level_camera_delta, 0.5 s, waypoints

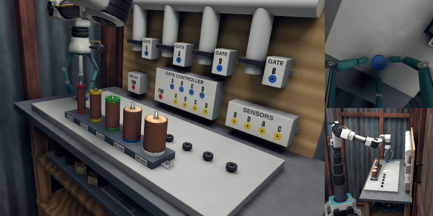R -293 284 971, 0 100 0, -69 0 -73, 60, tips 0 -37 199, 32 18 200, -32 18 199. Base. Camera 1196, 2 32 95, 100 -7 0

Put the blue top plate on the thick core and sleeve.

R500526500500500500501t500500500i500500500m499500500 B500500500
